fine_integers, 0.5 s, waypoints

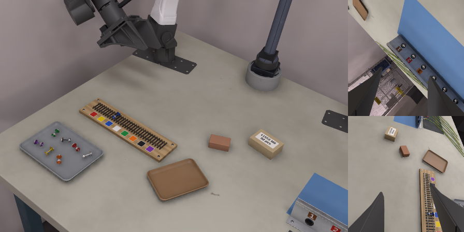R 251 -241 170, 26 78 -57, 90 2 43, 75. L 307 349 119, 66 -47 -58, 4 80 -60, 75. Camera 1044 211 733, -68 -32 -66, -47 88 6
25143,-24102,17010,-15716,-19889,-12407,7500,30715,34922,11895,-2419,22963,-7900,7500

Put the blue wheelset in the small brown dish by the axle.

25171,-24354,16016,-15481,-20800,-12047,945,30715,34922,11895,-2419,22963,-7900,7500
